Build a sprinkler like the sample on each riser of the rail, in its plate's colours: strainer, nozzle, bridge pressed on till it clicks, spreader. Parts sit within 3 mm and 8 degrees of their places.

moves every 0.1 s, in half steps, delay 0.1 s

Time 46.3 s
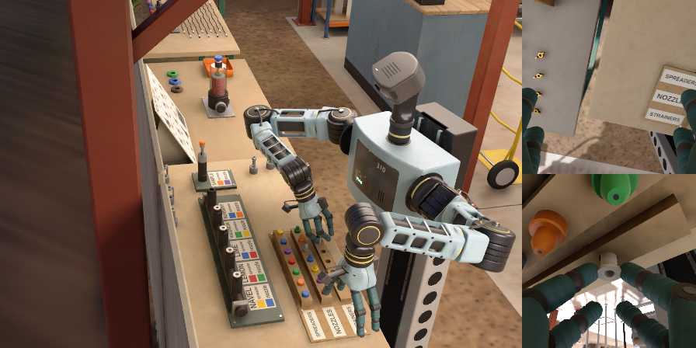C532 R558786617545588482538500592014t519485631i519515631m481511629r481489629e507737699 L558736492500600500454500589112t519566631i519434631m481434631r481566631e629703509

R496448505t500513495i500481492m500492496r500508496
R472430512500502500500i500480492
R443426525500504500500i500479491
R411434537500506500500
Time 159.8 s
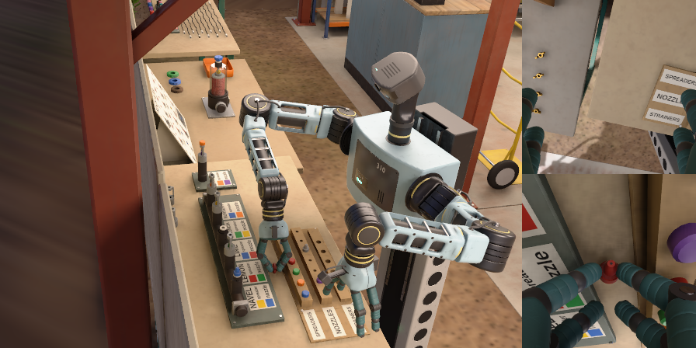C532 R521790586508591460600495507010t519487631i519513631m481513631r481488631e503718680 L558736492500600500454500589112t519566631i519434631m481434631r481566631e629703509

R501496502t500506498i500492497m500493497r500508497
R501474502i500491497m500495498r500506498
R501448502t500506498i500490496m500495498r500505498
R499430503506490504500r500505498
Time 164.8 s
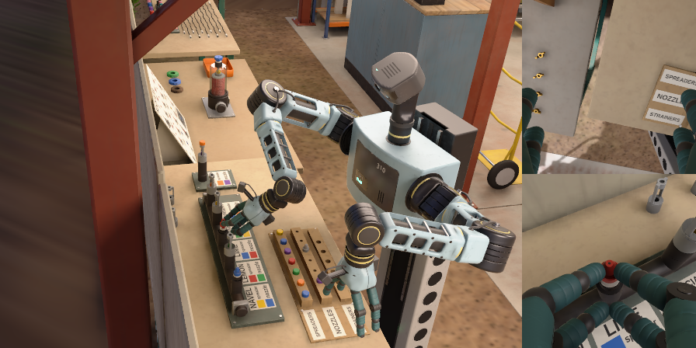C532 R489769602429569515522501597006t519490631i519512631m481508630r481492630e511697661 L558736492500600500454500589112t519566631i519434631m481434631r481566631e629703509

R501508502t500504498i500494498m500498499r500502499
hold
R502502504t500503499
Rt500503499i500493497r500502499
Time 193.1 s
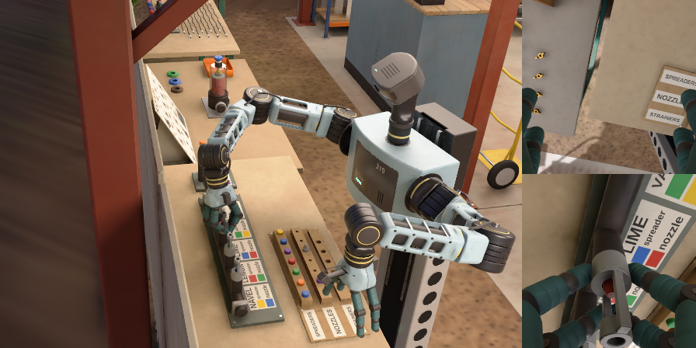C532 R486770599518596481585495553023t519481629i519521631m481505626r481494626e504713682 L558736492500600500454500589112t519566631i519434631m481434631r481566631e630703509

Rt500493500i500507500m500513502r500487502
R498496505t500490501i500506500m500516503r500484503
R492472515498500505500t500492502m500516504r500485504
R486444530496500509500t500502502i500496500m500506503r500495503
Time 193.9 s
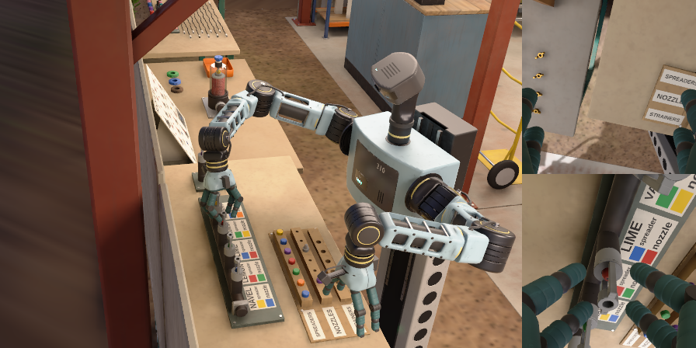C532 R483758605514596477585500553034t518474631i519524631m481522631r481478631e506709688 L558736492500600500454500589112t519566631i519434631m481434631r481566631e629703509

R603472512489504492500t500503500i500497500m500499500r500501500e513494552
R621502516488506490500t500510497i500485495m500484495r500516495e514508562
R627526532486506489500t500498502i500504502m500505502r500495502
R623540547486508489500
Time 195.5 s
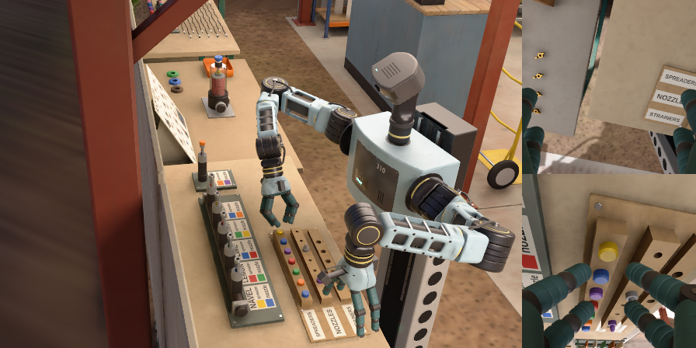C532 R526777622522587456590500544027t518478632i519521631m481521631r481479631e518721722 L558736492500600500454500589112t519566631i519434631m481434631r481566631e629703509

R508532485
R508542485
R506540490
R505526497
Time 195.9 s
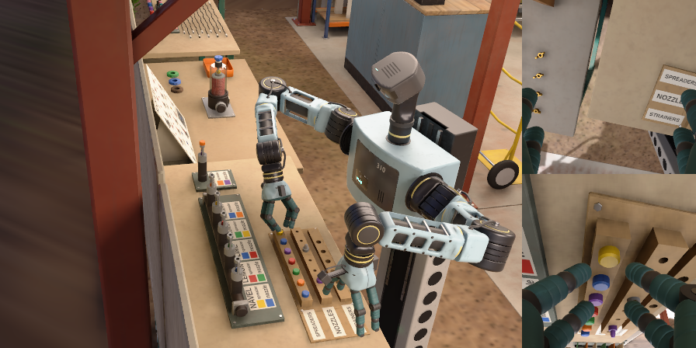C532 R526781620522587457590499544027t518478632i519521631m481521631r481479631e516721719 L558736492500600500454500589112t519566631i519434631m481434631r481566631e629703509

hold
hold
Rt500506500i500495500m500495500r500505500
hold
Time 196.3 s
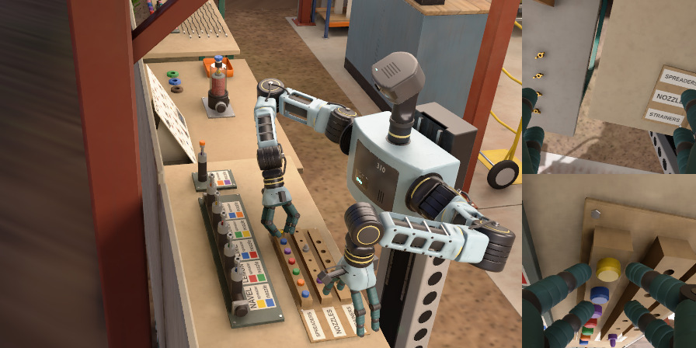C532 R527785619522587456590500544027t518478632i519521631m481521631r481479631e516722718 L558736492500600500454500589112t519566631i519434631m481434631r481566631e629703509

Rt500506500i500495500m500495500r500505500
Rt500504499i500496499m500496499r500504499
R501500502t500508497i500490497m500491497r500510497
Rt500510496i500485495m500487495r500513495
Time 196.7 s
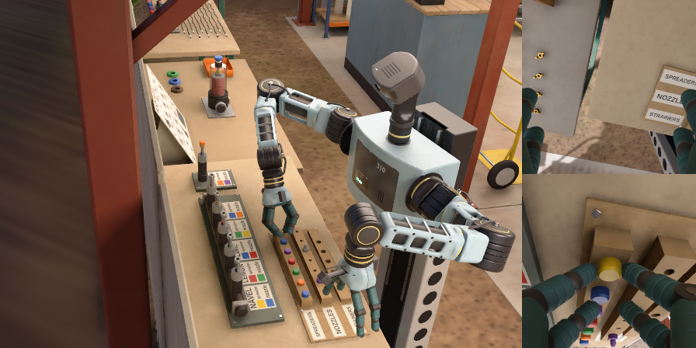C532 R527785619522587456590500544017t518484632i519517631m481516631r481484631e516722719 L558736492500600500454500589112t519566631i519434631m481434631r481566631e629703509

R501496502t500507497i500488496m500492497r500508497
R501474502i500490496
R499446498m500500499r500499500
R493416481t500506498i500491497m500501500
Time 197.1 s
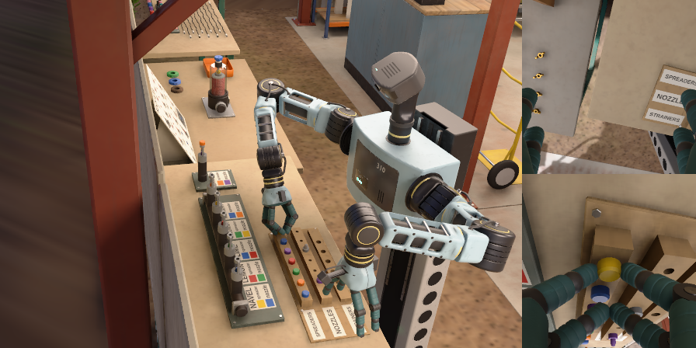C532 R527784619522587457590500544015t518485631i519516631m481507628r481493628e516722719 L558736492500600500454500589112t519566631i519434631m481434631r481566631e629703509

R483400459i500489496m500499500r500501500
R473402431t500509497i500486494m500495498r500505498
R461414407t500511496i500483493m500493497r500508497e460448408
R456426392t500512495i500481491m500491495r500509495
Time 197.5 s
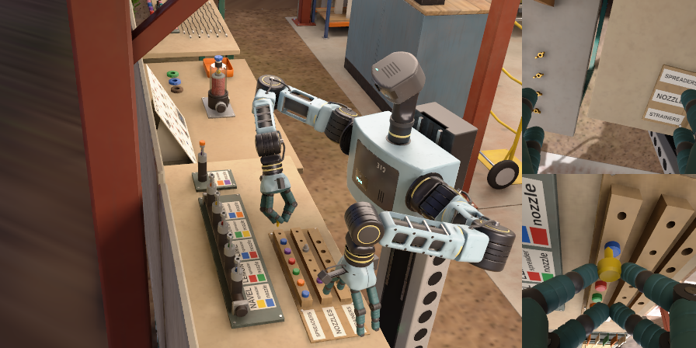C532 R524769614521588457590500544015t518485631i519516631m481507628r481493628e513716714 L558736492500600500454500589112t519566631i519434631m481434631r481566631e629703509

R452436385t500513495i500479491m500490495r500510495
R453442382t501514494i500478490m500489494r500511494
R452446381
R449448380m500489495
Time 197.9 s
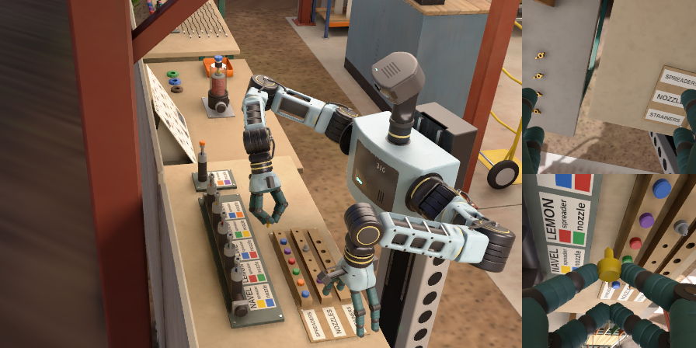C532 R516757595522588457590499544014t518485630i519515631m481506627r481495627e507709695 L558736492500600500454500589112t519566631i519434631m481434631r481566631e629703509

R449450380
R448454378
R448458378
R448468383
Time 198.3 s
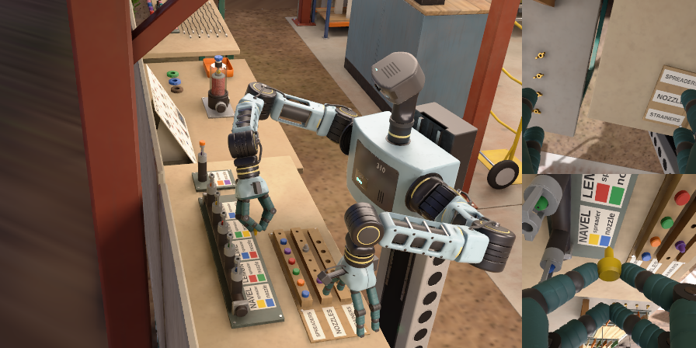C532 R507748574523588457590498545014t519486630i519515631m481506627r481495627e506706673 L558736492500600500454500589112t519566631i519434631m481434631r481566631e629703509

R453478391
R465498419
R476516449
R486520478
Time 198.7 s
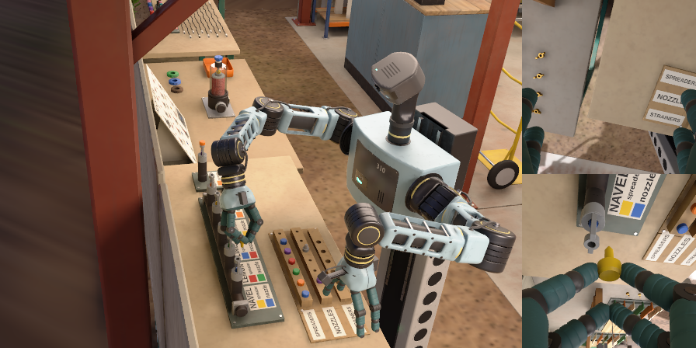C532 R499744555523588457589498545014t519486630i519515631m481506627r481495627e511707651 L558736492500600500454500589112t519566631i519434631m481434631r481566631e629703509

hold
R498504501t499509497i501485494m500496498r500504498
Rt499505499i501490497m500501501r500499501
Ri501490496
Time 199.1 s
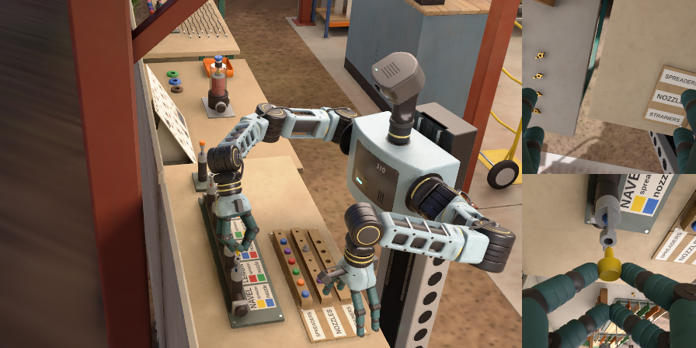C532 R497746552522587457590499544014t519485630i519516631m481506627r481494627e513709647 L558736492500600500454500589112t519566631i519434631m481434631r481566631e629703509

Ri501490496
Ri501491497m500501500r500500499
R500502504t500505498i501493497m500502500r500499500
R501506506i501493497r500498500
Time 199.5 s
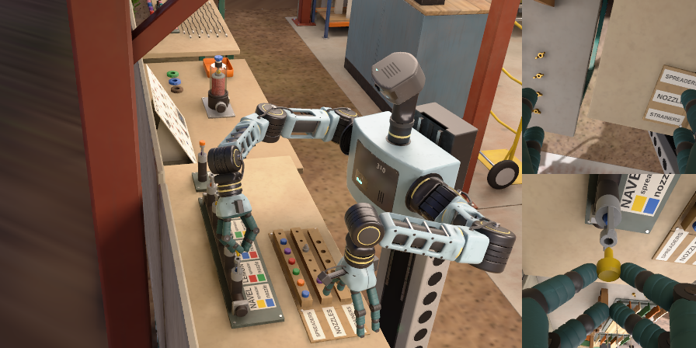C532 R497747551522587457590500544015t518484631i519516631m481508628r481493628e513709647 L558736492500600500454500589112t519566631i519434631m481434631r481566631e629703509

R501510506i501493497
R500512504i501491497m500499500r500501500
R502514504t500506498i501489496m500497499r500503499
R502520504t500507498i501488496m500496499
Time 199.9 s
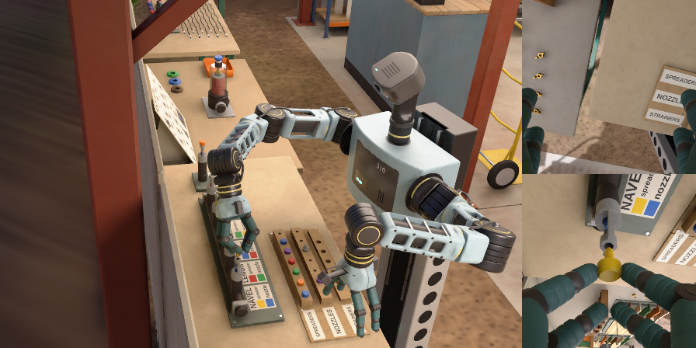C532 R497748552522587457590500544015t518485631i519516630m481509628r481491628e512709647 L558736492500600500454500589112t519566631i519434631m481434631r481566631e629703509

R502524504i501488496r500503499
R500524504i501488496r500502499
R500516504i501489496m500499499
R502508504i501490497r500501500
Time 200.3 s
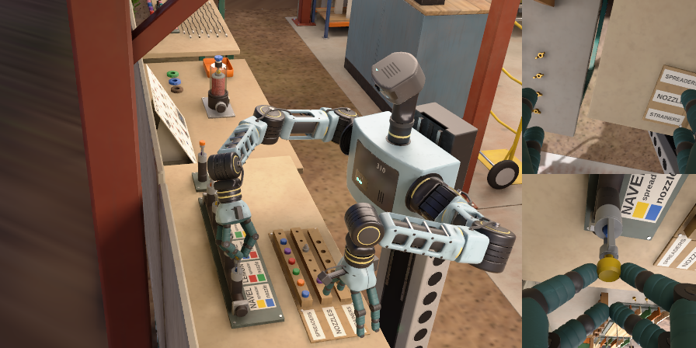C532 R497752552522587457590500544015t518485631i519516630m481507628r481493628e512711648 L558736492500600500454500589112t519566631i519434631m481434631r481566631e629703509

R502502504
Rt500506498i501490497m500499500r500501500
Ri501490497m500500501r500499500
Ri501491497
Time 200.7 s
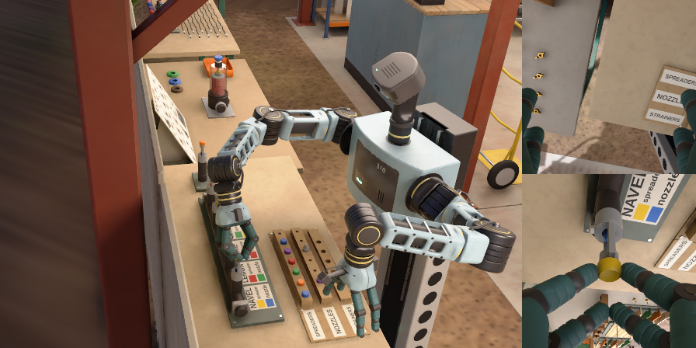C532 R497753552522587456590500544015t518485631i519516631m481507628r481493628e512711648 L558736492500600500454500589112t519566631i519434631m481434631r481566631e629703509

R502500504t500503499i500495498
R502502504t501500500i500500499m500500499r500501500
R502504504t500498500i500502500m500502499r500499500
Rt500496500i500504500m500504500r500496500
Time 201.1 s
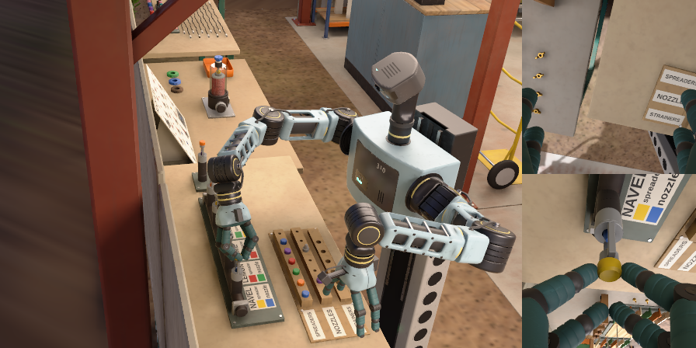C532 R497753552522587456590500544016t518484631i519517631m481508629r481492628e512712648 L558736492500600500454500589112t519566631i519434631m481434631r481566631e629703509

R500500504t500494500i500506500m500508501r500491501
Ri500504500m500510502r500490502
R504488507t500498500i500501500m500509502r500491502
R508472512
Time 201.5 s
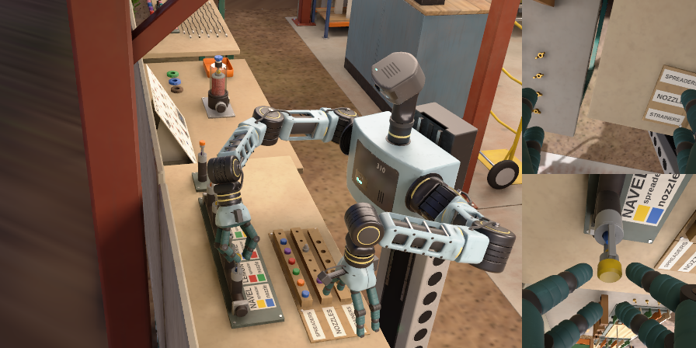C532 R497754552522587457590500544027t518479631i519522631m481514629r481485629e511712648 L558736492500600500454500589112t519566631i519434631m481434631r481566631e629703509

R525466530500502500500m500504501r500496501
R547478557
R567498582500504500500e472472602
R579518601500506500500
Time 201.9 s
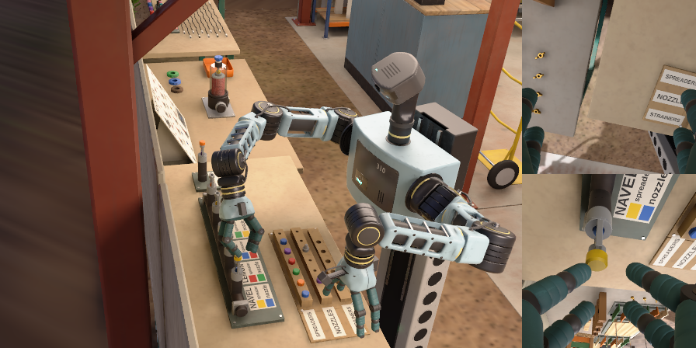C532 R500750555521587456590500543027t518478631i519521631m481520631r481479631e510709653 L558736492500600500454500589112t519566631i519434631m481434631r481566631e629703509

R584532607500506500500
R587540608502506499500
R588548605501506497500
R586554602501506497500
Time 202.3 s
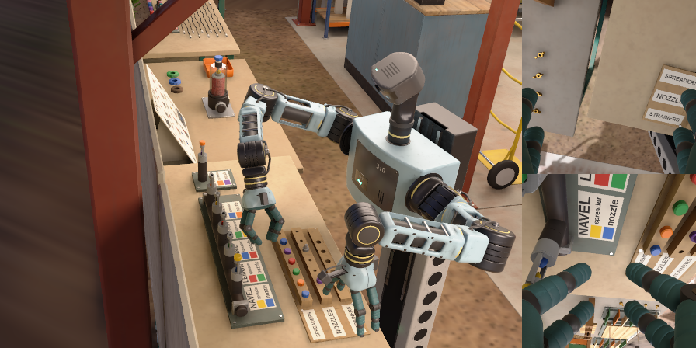C532 R514754572518587455592501539027t518478631i519521631m481521631r481479631e506705673 L558736492500600500454500589112t519566631i519434631m481434631r481566631e629703509

R585566591501506497500
R579582574502506499500
R566590549
R544584520502502499500
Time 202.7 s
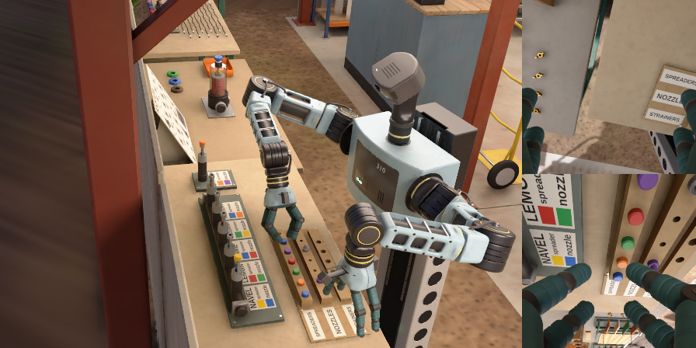C532 R528765587517587454593501535027t518478631i519521631m481521631r481479631e506706687 L558736492500600500454500589112t519566631i519434631m481434631r481566631e629703509

R525564501e493512479
R512536496
hold
hold
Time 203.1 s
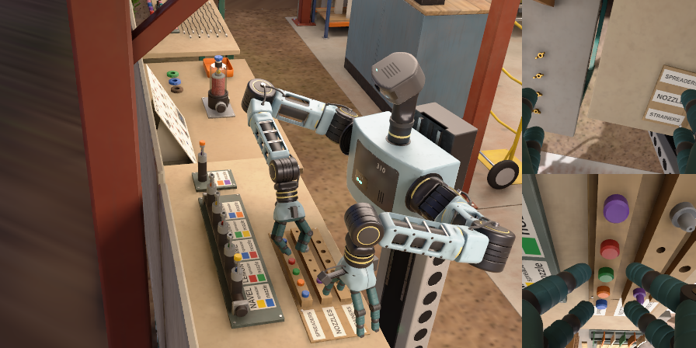C532 R533777589517587454594500535027t518478631i519521631m481521631r481479631e505708685 L558736492500600500454500589112t519566631i519434631m481434631r481566631e629703509

hold
hold
R504516494
R507534487
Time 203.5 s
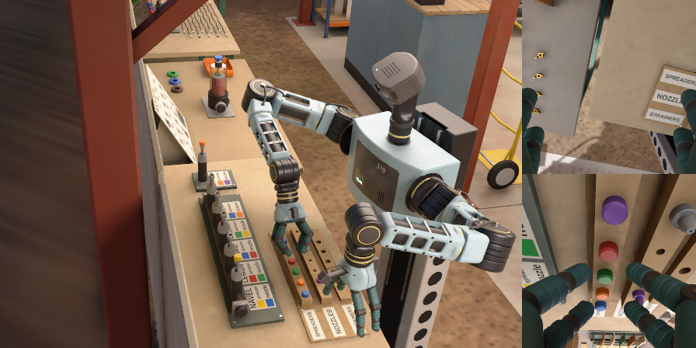C532 R534777589517588455594500535027t518478631i519521631m481521631r481479631e505708685 L558736492500600500454500589112t519566631i519434631m481434631r481566631e629703509

R507544487
R504540491
R504526498
hold
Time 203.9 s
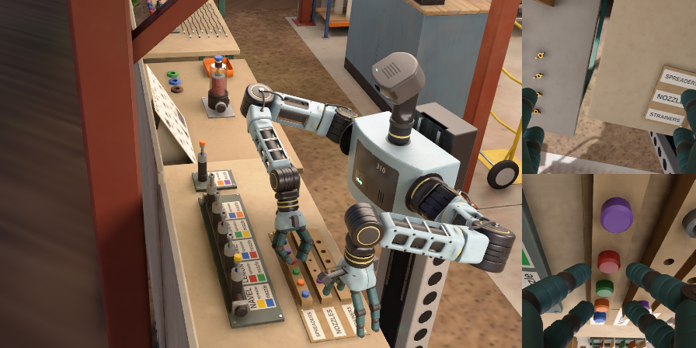C532 R534783587517588455594500535027t518478631i519521631m481521631r481479631e505710681 L558736492500600500454500589112t519566631i519434631m481434631r481566631e629703509

R502502504
Rt500505500i500495500m500496500r500504500
hold
Rt500505500r500504500
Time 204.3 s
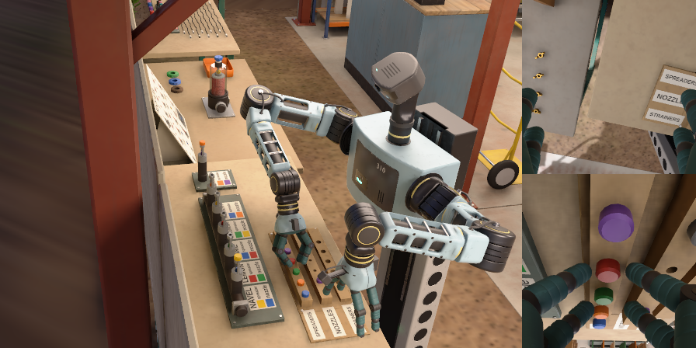C532 R535785586517588455594500535025t518479631i519520631m481520631r481480631e504711681 L558736492500600500454500589112t519566631i519434631m481434631r481566631e629703509

Rt500500499i500501500m500496500r500504500
Rt500503499i500496499r500503499
Rt500508498i500489497m500491497r500509497
Rt500512496i500483494m500486494r500514494
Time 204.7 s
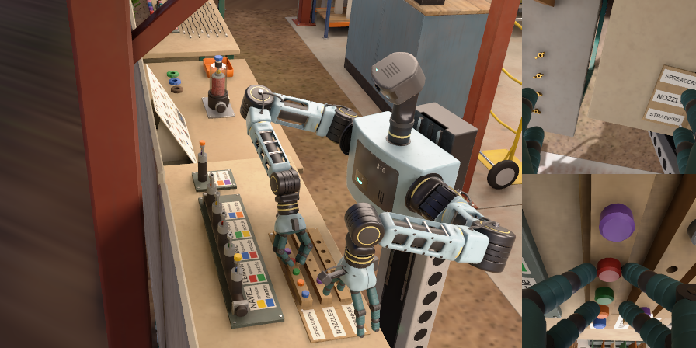C532 R535785586516588455594500535019t518483631i519518631m481516631r481484631e504711681 L558736492500600500454500589112t519566631i519434631m481434631r481566631e629703509

Rt500509497i500486495m500490496r500510496
R501496502t500510497i500484494m500493497r500508497
R501474502t500506498i500490496m500501500r500500501
R498446501
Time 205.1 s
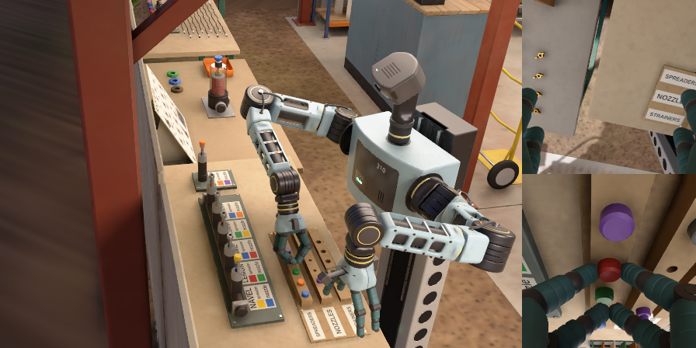C532 R535785586516588455594500535015t518485631i519516631m481506627r481494627e504711681 L558736492500600500454500589112t519566631i519434631m481434631r481566631e629703509

R486412498
R469392496r500500499
R442388487t500508497i500487495m500497499r500503498
R420398480t500509496i500485494m500495498r500505497
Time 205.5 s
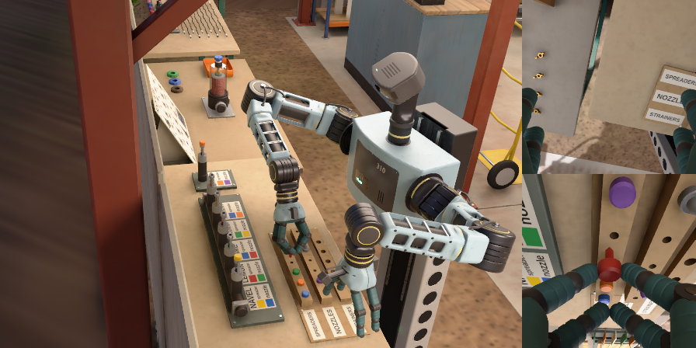C532 R532772586516588455594500534015t518485631i519516631m481508627r481493628e505707684 L558736492500600500454500589112t519566631i519434631m481434631r481566631e629703509

R402408476t500511496i500482493m500493497r500507497
R392416474t500512495i500480491m500491496r500509496
R388422475t500513495i500478490m500489495r500510495e501490472
R385428474500502500500t500514494i500477489m500489494r500511494
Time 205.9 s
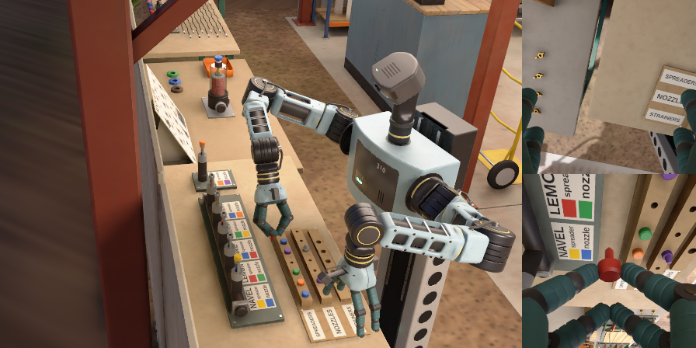C532 R517756582517588455594500535014t518486630i519516631m481506627r481494627e506705684 L558736492500600500454500589112t519566631i519434631m481434631r481566631e629703509

R388438475
R395454475
R420484480
R447510489
